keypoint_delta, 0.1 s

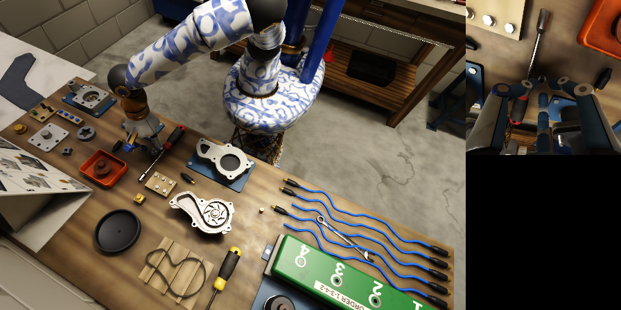R -218 633 437, 0 100 0, -78 0 63, 20, tips 0 -18 146, 16 9 145, -15 9 146. Base. Camera 671, 5 84 55, 100 -5 0

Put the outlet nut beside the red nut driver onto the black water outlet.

R501501499501499518499499483t500505498i494497498m506497497 B500500500
